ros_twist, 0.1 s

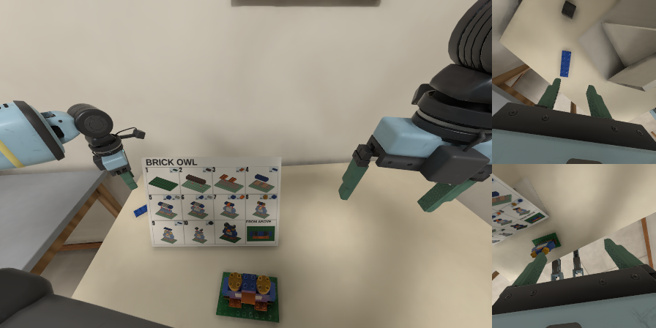R 397 -171 359, 0 0 -100, 0 -100 0, 110. L 485 454 181, 0 -1 -100, -66 -76 1, 50. Base. Camera 193 16 569, 74 15 -65, 19 -98 0

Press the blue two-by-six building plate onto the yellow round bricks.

right_twist: {linear: {x: 0.000, y: 0.000, z: 0.000}, angular: {x: 0.00, y: 0.00, z: 0.00}}
right_gripper: {position: 0.110}
left_twist: {linear: {x: 0.032, y: 0.056, z: -0.265}, angular: {x: 0.00, y: -0.01, z: 0.28}}
left_gripper: {position: 0.050}
cmd_vel: {linear: {x: 0.000, y: 0.000}, angular: {z: 0.00}}
